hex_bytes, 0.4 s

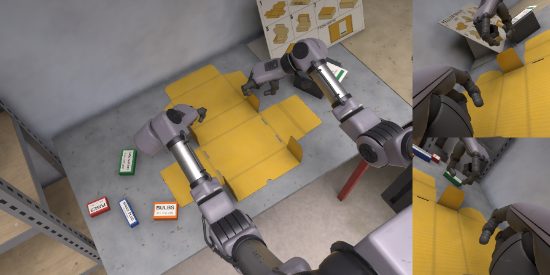R 86 930 692, -26 97 0, -96 -26 -3, 26, tips 16 18 109, 23 74 109, 5 44 74, -11 40 66, -27 38 60. L -112 931 575, 13 97 22, -50 26 -83, 26, tips 15 -18 109, 23 -74 110, 5 -44 74, -11 -40 66, -27 -38 60. Base. Camera 1028, -7 86 50, 100 8 0

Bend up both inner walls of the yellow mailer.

81B3CA7A98F289A5AABB280080080080080080080080080080080080080080080081BC327A0711887A5BBA1800800800800800800800800800800800800800800800800800800
